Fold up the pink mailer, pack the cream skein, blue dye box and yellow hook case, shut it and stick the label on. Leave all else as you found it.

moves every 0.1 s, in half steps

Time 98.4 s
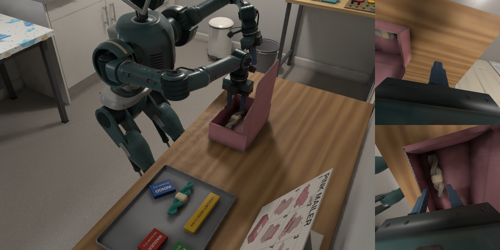C540 R543705518499600499586500448049e485647471 L568685572522597486553500585000e551635654

R438460428494478501520
R428482415492474502500
R427492413494474501512
R426496412494476501500
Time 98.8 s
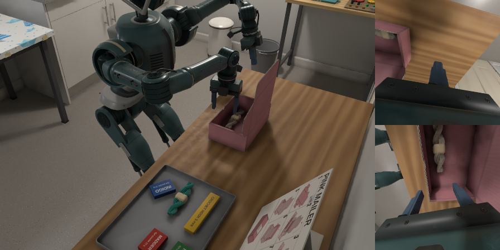C540 R529699502500600495593499464077e470644458 L568685572522597486553500585000e551635655

R426498412492476502510
R426498412492476502500
R427496413492476502500e401500459
R427496413494476501500e396502467
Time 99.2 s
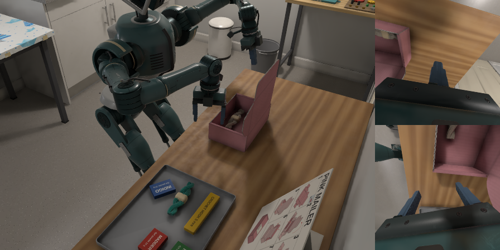C540 R513698484500599490598498482087e450645448 L568685572522597486553500585000e551635655

R427496413494476501500e396508474
R429500412492476502500
R431502408491474501500
R434508406494474501500
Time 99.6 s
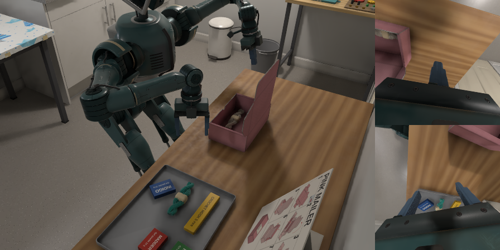C540 R498698465502599485600498500087e428648443 L568685572522597486553500585000e551635655

R436510405494474501500
R441512405492474502500
R442514404491474501500
R442516404491474501500
